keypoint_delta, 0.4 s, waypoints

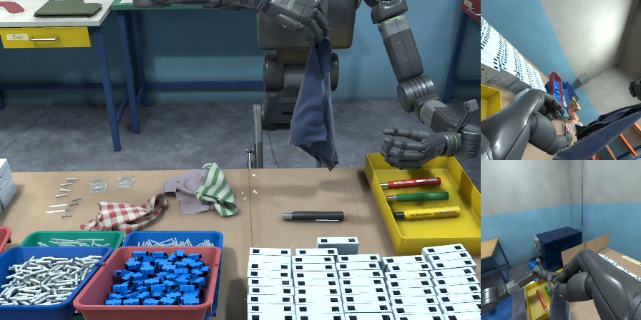R 173 345 1079, 60 70 40, 67 -17 -72, 0, tips 13 40 124, 21 48 125, 4 50 126, -13 47 121, -28 49 110. L 341 596 1037, -96 -13 26, 26 1 97, 37, tips 15 -21 124, 21 -73 125, 4 -73 125, -13 -74 122, -27 -76 109. Base. Camera 808, -1 53 85, 100 1 0

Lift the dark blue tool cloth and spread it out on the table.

R495501505478499522483499527t504519493i499490495m500493497r500500500l500500500 L464497474525506541502507539t500500500i500500500m500500500r500500500l500500500 B500500500
